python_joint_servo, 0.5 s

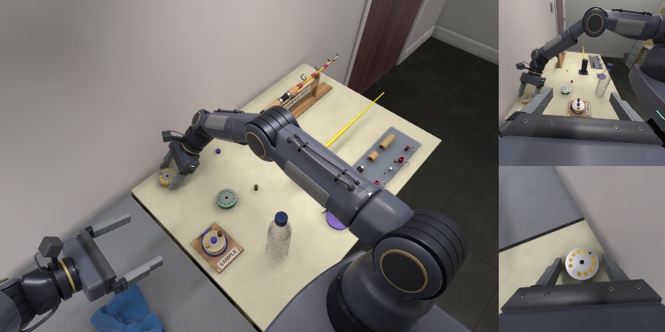R joints 6 89 -18 34 52 55 74, 709 -111 23, 24 65 -72, 93 -36 0, 77. L joints 7 41 -8 99 54 74 42, 457 87 277, -8 -93 -35, -100 8 2, 110. Torso joints 540. Base. Camera 122 108 882, 41 -40 -82, -73 -69 -2
right.servo_j([0.099, 1.554, -0.323, 0.589, 0.911, 0.963, 1.289])
right.gripper.move(0.077)
left.servo_j([0.119, 0.713, -0.137, 1.726, 0.937, 1.285, 0.728])
left.gripper.move(0.110)
torso.move(0.540)
base.move(0.000, 0.000, 0.000)

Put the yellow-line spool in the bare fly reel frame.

right.gripper.move(0.057)
